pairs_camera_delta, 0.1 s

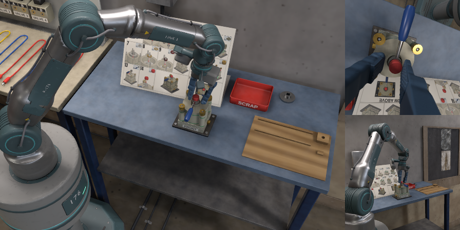R 70 -68 1292, -16 61 78, -92 -38 11, 33. Base. Camera 1055, -1 -67 -75

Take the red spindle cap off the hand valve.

position x=+0 y=+0 z=+0 grip=-33 | base forward=+0 left=+0 turn_left=+0.0
